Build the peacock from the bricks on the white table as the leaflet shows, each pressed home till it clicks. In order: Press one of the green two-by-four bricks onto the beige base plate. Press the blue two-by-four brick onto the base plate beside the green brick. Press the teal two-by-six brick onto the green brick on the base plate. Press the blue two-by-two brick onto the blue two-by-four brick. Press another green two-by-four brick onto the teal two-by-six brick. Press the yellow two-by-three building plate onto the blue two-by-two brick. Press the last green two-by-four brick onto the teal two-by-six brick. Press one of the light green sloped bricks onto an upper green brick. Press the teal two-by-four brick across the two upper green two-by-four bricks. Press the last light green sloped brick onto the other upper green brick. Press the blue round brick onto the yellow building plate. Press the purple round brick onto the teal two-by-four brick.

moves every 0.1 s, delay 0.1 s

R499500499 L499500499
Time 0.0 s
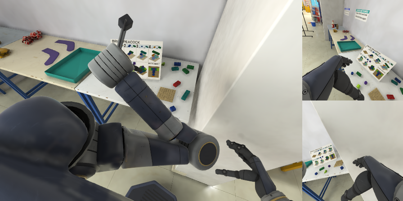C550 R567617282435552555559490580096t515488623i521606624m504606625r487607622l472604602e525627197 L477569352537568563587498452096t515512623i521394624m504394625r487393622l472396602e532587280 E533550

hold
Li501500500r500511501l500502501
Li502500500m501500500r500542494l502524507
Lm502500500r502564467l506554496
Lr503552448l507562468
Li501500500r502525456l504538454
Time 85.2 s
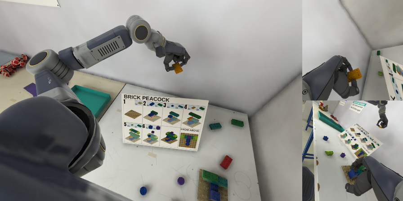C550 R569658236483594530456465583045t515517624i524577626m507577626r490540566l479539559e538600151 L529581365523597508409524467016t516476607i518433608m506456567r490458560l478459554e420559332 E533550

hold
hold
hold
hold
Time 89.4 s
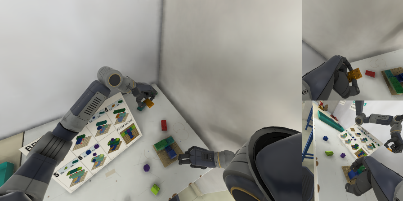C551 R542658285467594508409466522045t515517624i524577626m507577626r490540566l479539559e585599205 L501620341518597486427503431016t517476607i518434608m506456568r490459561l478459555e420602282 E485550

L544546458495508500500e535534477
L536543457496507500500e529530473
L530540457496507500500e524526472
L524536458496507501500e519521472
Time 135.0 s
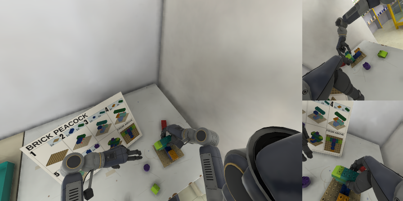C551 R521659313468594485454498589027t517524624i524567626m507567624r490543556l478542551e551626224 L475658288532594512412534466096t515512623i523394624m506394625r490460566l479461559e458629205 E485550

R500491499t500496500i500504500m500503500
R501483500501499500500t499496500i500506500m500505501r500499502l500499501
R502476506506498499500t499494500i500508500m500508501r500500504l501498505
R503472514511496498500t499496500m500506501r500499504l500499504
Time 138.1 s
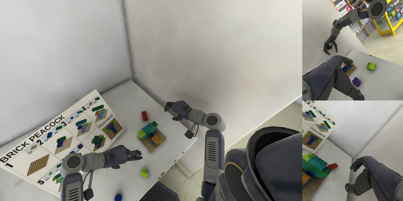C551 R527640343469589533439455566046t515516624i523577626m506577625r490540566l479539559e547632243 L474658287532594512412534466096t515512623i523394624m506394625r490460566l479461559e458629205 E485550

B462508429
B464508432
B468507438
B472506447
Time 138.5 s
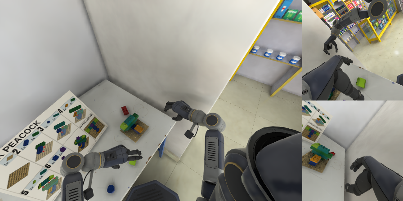C551 R527640343469589533439455565046t515516625i523577626m506577625r490540566l479539559e547632244 L474658288532594512412534466096t515512623i523394624m506394625r490460566l479461559e457629206 E485550

B477504458
B484503470
B492502483
hold
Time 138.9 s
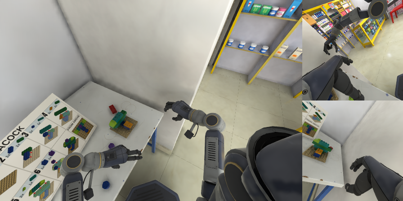C551 R527640343469589533439455565046t515516624i523577626m506577625r490540566l479539559e547632242 L474657288532594513412534467096t515512623i523394624m506394625r490460566l479461559e457629206 E485550

hold
hold
hold
hold
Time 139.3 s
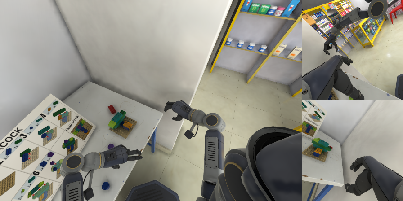C551 R527640343469589533439455566046t515516624i523577626m506577625r490540566l479539559e548632240 L475658287532594512412534466096t515512623i523394624m506394625r490460566l479461559e458629204 E485550

L498499501501502502500t500497501i500503501m500504500
L495500505502505505500t500489501i500512501m500512500
L493500509504509509500t500489501m500513500
L491499511506512512500t500487500i500511500m500512500
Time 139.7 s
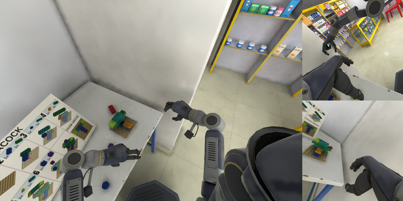C551 R527640343469589533439455566046t515516624i523577626m506577625r490540566l479539559e548632240 L473658289527595513409530472088t515506624i523403626m506402625r490460566l479461559e456630207 E485550

L491498511507513513500t500488500i500510500m500512500
L492499510507513512500t500487500i500511500m500512500
L493500508508513511500t500487500i500511500m500512500
L493501507508511510500t500495500i500509500m500505500
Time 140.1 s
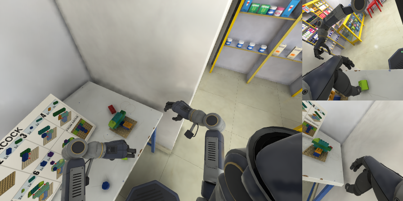C551 R527640343469589533439455566046t515516624i523577626m506577625r490540566l479539559e548632240 L469658294512597519401514493059t515491624i523416626m506417625r490460566l479461559e451632215 E485550

L494503506507510508500t500497500i500505500m500504500
L495506505506508506500t500501500i500501500m500501500
L497509502505506505500t500494499i500502499m500504499l500500499
L499510500503504503500t500498500i500501500m500501500l501500500
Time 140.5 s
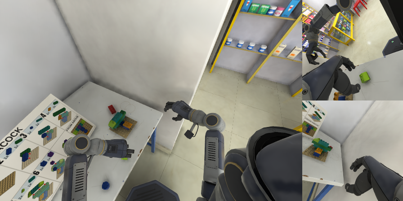C551 R527640343469589533439455566046t515516624i523577626m506577625r490540566l479539559e548632240 L466660298504596528400502508049t515486624i523422626m506422625r490460566l479461559e450633219 E485550

L500509499t500495500i500504500m500503500
L500506499t500500501i501500500m500499500l500500501
L500503499i500499500m500499500
Li500498500
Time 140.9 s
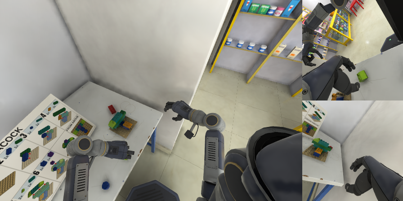C551 R527640343469589533439455566046t515516624i523577626m506577625r490540566l479539559e548632240 L466663298503596529401500511043t515482625i524424625m506424625r490460566l479461560e450633218 E485550

Lt500501500
hold
L500500499
L500505499
L500512499500499500500t500499500
L500515499i500501500m500501500
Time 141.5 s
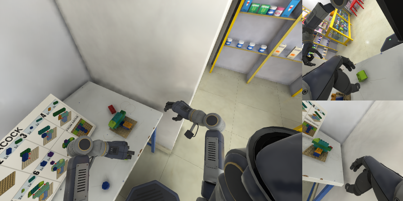C551 R527640343469589533439455566046t515516625i523577626m506577625r490540566l479539559e548632240 L466664298503596529401500510046t515484625i524423625m506423625r490460566l478461560e450633217 E485550

L500516498t500495500i500504500m500504500
L500513498t500494500i500505500
L500509499i500505500m500504501
L500505500t500495500i500505500m500504501
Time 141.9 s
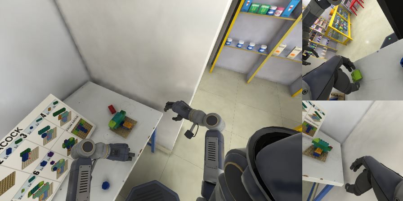C551 R527640343469589533439455566046t515516624i523577626m506577625r490540566l479539559e548632240 L466671297503596529400500510039t515480625i523426625m506426625r490460566l478461560e451632215 E485550

L500502499t500495500i500505500m500505500
Lt500495500i500505500m500506500
Lt500495500i500505500m500506500
Lt500497499i500501499m500501499
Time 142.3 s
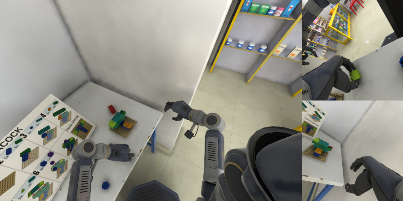C551 R527640343469589533439455566046t515516624i523577626m506577625r490540566l479539559e548632240 L466672298503596529400500510029t515475625i524431626m506431626r490460566l478461560e451632215 E485550

Lt501487497i499505499m500504498r500500499l500500498
Lt502477493i499510497m500509496r500500497l501500497
L500500500t503471490i498514496m500513495
Lt503473491r500500497l501499497
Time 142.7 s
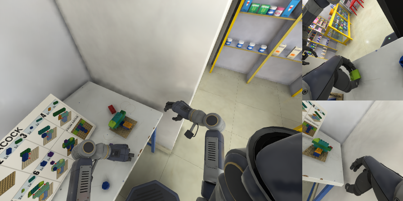C551 R527640343469589533439455566046t515516625i523577626m506577625r490540566l479539559e548632240 L466672298503596529400500510026t515473624i524432625m506431625r490460564l479461558e451632215 E485550

L500500499i498515496m499514495r500500497
L500499499l501499498
L500492499t503473490r500500497l500500498
L500484500501498500500
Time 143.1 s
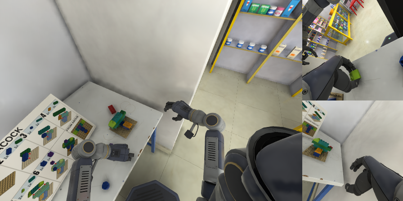C551 R527640343469589533439455566046t515516624i523577626m506577625r490540566l479539559e548632240 L466672298503596529400500510026t515473624i523432625m506432625r490460561l479460555e451632215 E485550

L500479504502490500500i499514496r500499497l500500498
L499478510503481499500
L499479516503475499500
L498482520503473499500r499499498l500499498
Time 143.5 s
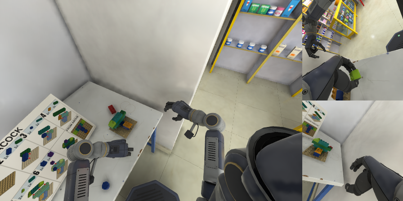C551 R527640343469589533439455566046t515516624i523577626m506577625r490540566l479539559e548632240 L465663301497595532401501489026t515473624i524432625m506432625r491459558l479460553e451632214 E485550

L498484522503472498500
L498486522503472497500
L498487521503472497500
L498488520503472498500t502473491r500498499l500499500
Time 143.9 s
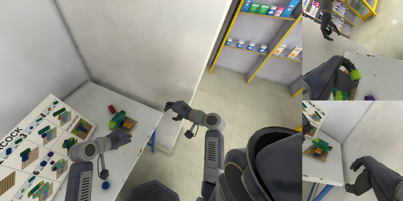C551 R527640343469589533439455566046t515516625i523577626m506577625r490540566l479539559e548632240 L464656311486594532414505449026t515473624i524432625m506432625r490458556l478459551e451632212 E485550

L498488520502471498500
L498489521502471497500
L498490521502472496500
L498490521501471496500
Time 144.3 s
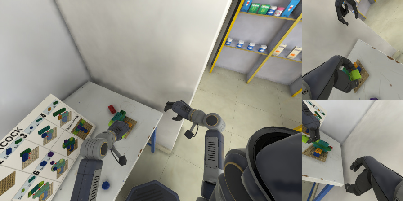C551 R527640343469589533439455566046t515516624i523577626m506577625r490540566l479539559e548632240 L462652321477594527444510418026t515473624i524432625m506432625r490457555l478458551e449632215 E485550

L497490521500471497500
L497491521500471497500
L497492521500471497500
L497491522500471497500
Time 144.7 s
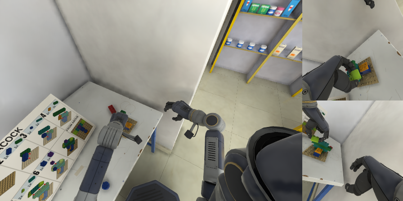C551 R527640343469589533439455566046t515516625i523577626m506577625r490540566l479539559e548632240 L461648330472595516484511402026t515473624i524432625m506432625r490457555l478458551e444633228 E485550

L497491522500471497500
L497492522499471497500
L496492523498471498500
L496492524498472498500
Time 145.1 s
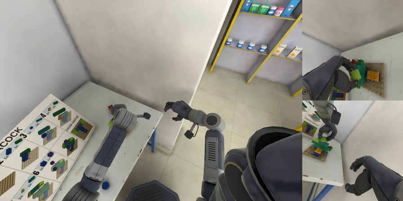C551 R527640343469589533439455566046t515516624i523577626m506577625r490540566l479539559e548632240 L460644340472596502528510405026t515473624i524432625m506432625r490457555l478458551e443630249 E485550

L496493524498472498500
L496495525498472499500
L495496525498474499500
L495498523498476499500
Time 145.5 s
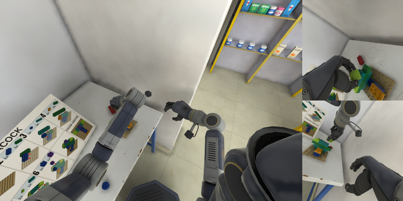C551 R527640343469589533439455566046t515516624i523577626m506577625r490540566l479539559e548632240 L458642351477596487566506425026t515473624i524432625m506432625r490457555l478458551e449620270 E485550

L496501520498479500500
L496505517498482500500
L497512511498486500500
L498518504499491500500
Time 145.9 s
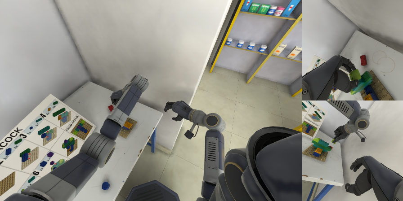C551 R527640342469589533439455566046t515516625i523577626m506577625r490540566l479539559e548632239 L456643359483596477586503448026t515473624i524432625m506432625r490457555l478458551e456607284 E485550

L499520500
L499518499
L499513499
L499509499500500500500
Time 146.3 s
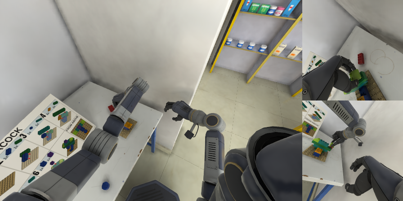C551 R527640342469589533439455566046t515516625i523577626m506577625r490540566l479539559e548632239 L456652360484596476588503453026t515473624i524432625m506432625r490457555l478458551e459604286 E485550

L500505499
hold
hold
hold
hold
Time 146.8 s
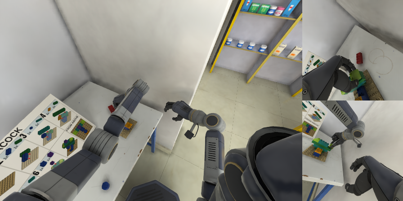C551 R527640342469589533439455566046t515516625i523577626m506577625r490540566l479539559e548632239 L457654360484596475588503453026t515473624i524432625m506432625r490457555l478458551e459604286 E485550

L499499498
L498500497501500499500
L496500494501500498500
L496501493501500498500
L498501497
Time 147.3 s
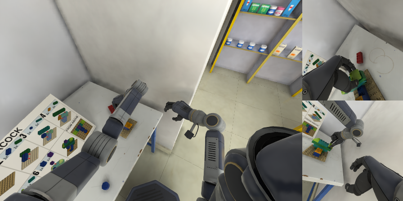C551 R527640342469589533439455566046t515516625i523577626m506577625r490540566l479539559e548632239 L456654358486596476588502453026t515473624i524432625m506432625r490457555l478458551e458606284 E485550

L499502499
L500502499
L500502498
L499502498
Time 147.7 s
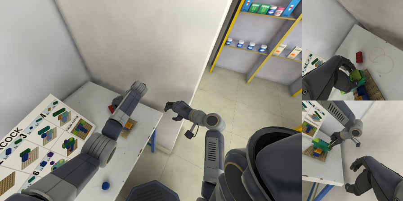C551 R527640342469589533439455566046t515516624i523577626m506577625r490540566l479539559e548632239 L456655358486596477588501453026t515473624i524432625m506432625r490457555l478458551e457607284 E485550

L499502499
hold
hold
L499501499
hold
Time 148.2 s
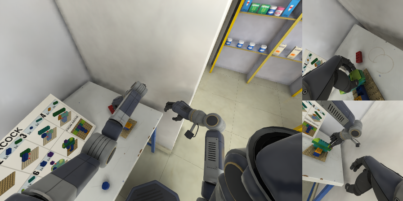C551 R527640342469589533439455566046t515516624i523577626m506577625r490540566l479539559e548632240 L455656358486596477588502453026t515473624i524432625m506432625r490457555l478458551e457607284 E485550

hold
L499504499
L499506499
L500508498
L499509498
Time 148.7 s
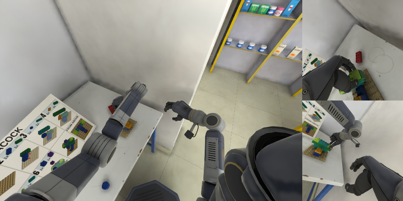C551 R527640343469589533439455565046t515516625i523577626m506577625r490540566l479539559e548632240 L455656359486596477588502453026t514473624i524433625m506432625r490457555l478458551e457607284 E485550

L499508498t504473490i498515495m500513495
hold
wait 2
R493501494499499500500 L500504498t503479494i499511497m500509497
R485503486499497500500 L500502498t501493498i500504499m500503499
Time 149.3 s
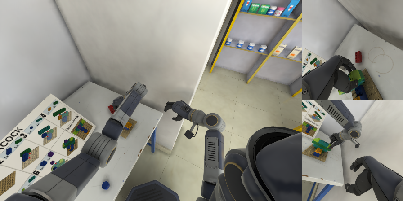C551 R527640343469589533439455565046t515516624i523577626m506577625r490540566l479539559e548632240 L455657359486596477588502453026t514473624i523433625m506433625r490457555l478458551e457607284 E485550

R476504477498494500500 L499500498t500501500i500499500m500499500
R469505469497492501500 L499497498t500502500i500498500m500498500
R463505464496490501500 L500490498t500503500i500497500m500497500
R461505462495488500500 L499482497t499500500i500499500m500499500
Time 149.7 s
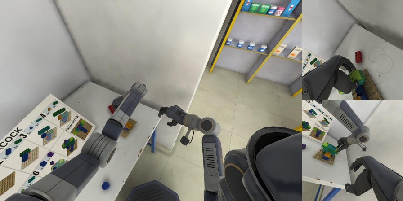C551 R517642333466590527434457562046t515516624i523577626m506577625r490540566l479539559e550629232 L455656358486596477588501453030t515476624i523431625m506431625r490457555l478458551e457607284 E485550

R462505463494487499500 L492475492503506502500t500506500i500495500m500495500r500501501l500500501
R463505465494487499500 L485472485505512503500t500507500i500494500m500494500r500502504l501502503
R463505466494487498500 L479475477507515504500i500494500m500494500l500501503e471531469
R464505466494487497500 L474480472508518505500t501503500r500502506l501502505e470533460
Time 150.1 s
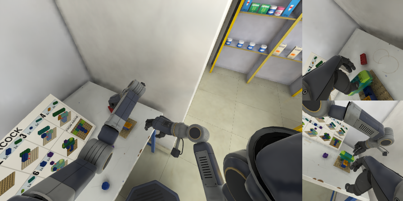C551 R500645317464592513423462552046t515516624i523577626m506577625r490540566l479539559e555627226 L452647355482597482584505446039t514480624i523426625m506426625r490458557l478459552e452613279 E485550

R463505466494486496500 L470484469509520505500r500500504l500501503
R462505465494485496500 L469485469510521504500r500500503
R461505465493485495500 L469486468510522503500r500500502l500500502
R461506464493485494500 L469487468511522503500r500500502
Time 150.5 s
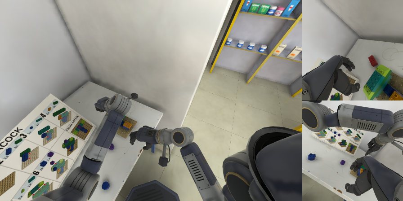C551 R484647301468595497412471537046t515516624i523577626m506577625r490540566l479539559e559628231 L440639344474596502564519426045t515483624i523423625m506423625r490459562l478461556e441627257 E485550

R461507465493486494500 L469488469512522502500r500500502
R462508465493486493500 L468488469512523500500r500500502l501500502
R466507469494488493500 L470489471511521500500
R472506475496491495500 L473490474510517500500r500501501
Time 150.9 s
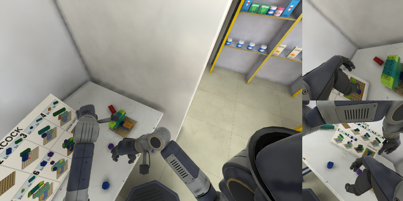C551 R467651285481596480403484519046t515516624i523577626m506577625r490540566l479539559e557632245 L426633332477593528535534413045t515483624i523423625m506423625r490459565l478461558e445633227 E485550

R477506478496492496500 L475491477509516500500
R480506481496493497500 L476491477508515499500
R482507483497494497500 L476491477508515498500
R483507483498495497500 L476491477507516498500
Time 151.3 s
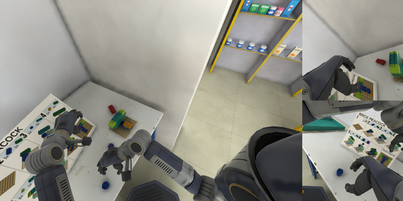C551 R457654275491596472400493507046t515516624i523577626m506577625r490540566l479539559e551633256 L414629321487588545514546413045t515483624i523423625m506423625r490460566l479461560e456632216 E485550

R483509484497495497500 L474489476507515498500
R484511485497495497500 L474488476507514497500
R489513489498496497500 L480490480506511498500
R495513494499497498500 L487492486503507499500
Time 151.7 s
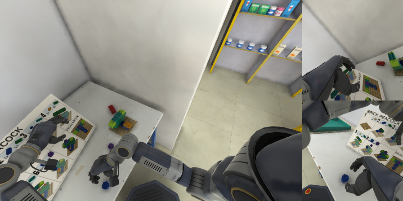C551 R449658268499595468400498499046t515516624i523577626m506577625r490540566l479539559e546633263 L403625311501583555497555417045t515483624i523423625m506423625r490460566l479461560e454633223 E485550

R500510498 L494496493501503499500
R501507499 L500498498
hold
hold
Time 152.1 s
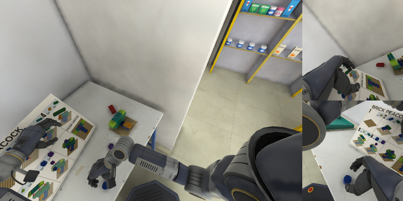C551 R448663267502594467400500496046t515516624i523577626m506577625r490540566l479539559e545633264 L399623308505581558493558419045t515483624i523423625m506423625r490460566l479461560e451633227 E485550

hold
hold
hold
R502499500
R502499501 L502500500
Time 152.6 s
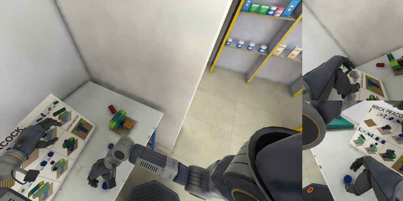C551 R448663267502594467400500496046t515516624i523577626m506577625r490540566l479539559e545633264 L399623308505581558493558419045t515483624i523423625m506423625r490460566l479461560e450633227 E485550

hold
hold
hold
R502506497
R503512495499501500500t500501500i500499500
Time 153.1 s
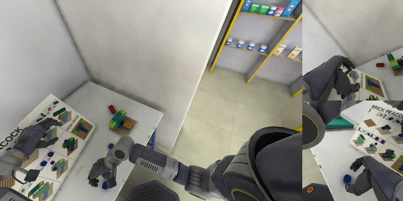C551 R448663267501594467400500496046t515516624i523577626m506577625r490540566l479539559e545633264 L399623308505581558493558419045t515483624i523423625m506423625r490460566l479461560e451633227 E485550

R502515495t500506499i500497499m500498499r500500499
R501515497t500504500i500496500m500497500
R501512498t500505500i500495500m500495500
R501509499t500503500
